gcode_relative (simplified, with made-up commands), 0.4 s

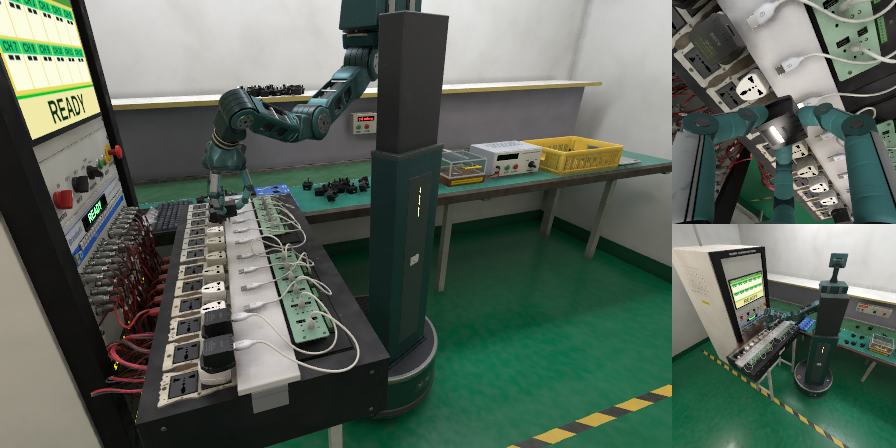R -6 567 226, 3 6 -100, -100 -9 -3, 35, tips 0 -27 151, 20 12 151, -23 14 151. Base. Camera -794 922 540, 68 -61 -41, -68 -74 -2

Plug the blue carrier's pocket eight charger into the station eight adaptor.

G91 G1 X3.0 Y1.0 Z-0.9 A0.0 B0.0 C0.0 S20.4
M100 (index) 1.0 0.0 0.1
